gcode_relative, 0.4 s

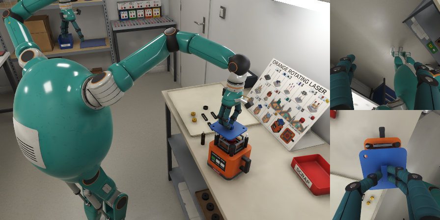R 253 -628 211, -5 1 -100, -95 32 5, 9, tips 0 -14 145, 12 12 147, -12 12 146. L 300 300 391, 0 0 -100, 0 -100 0, 126, tips 0 75 145, 12 -74 147, -12 -74 147. Base. Camera -486 -869 772, 67 49 -55, 57 -82 -3

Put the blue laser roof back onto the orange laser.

T1 G91 G1 X-1.7 Y-5.5 Z-1.2 A0.0 B0.0 C-0.5 S0.0
